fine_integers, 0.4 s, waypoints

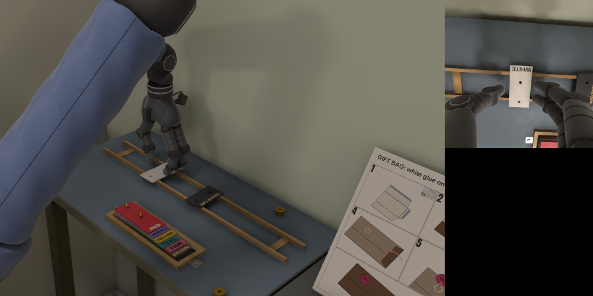R 622 127 45, 0 -1 -100, 26 -96 1, 55, tips 0 -39 177, 15 38 178, -15 38 178. Base. Camera 90 -1007 775, 46 74 -48, 86 -51 4
62178,12680,4464,31046,4159,19,5516,0,-3947,17651,1517,3804,17811,-1517,3834,17830,0,0,0

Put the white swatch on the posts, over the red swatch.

62282,12828,2529,31051,4150,23,5540,0,-3905,17654,1517,3781,17805,-1517,3900,17827,1,1,-1
